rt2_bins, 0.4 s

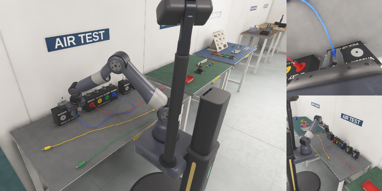R 616 253 64, 31 -1 -95, 3 100 0, 14. Base. Camera -366 724 800, 56 -66 -50, -75 -66 3

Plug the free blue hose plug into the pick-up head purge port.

0 139 127 130 129 122 129 254 128 128 128
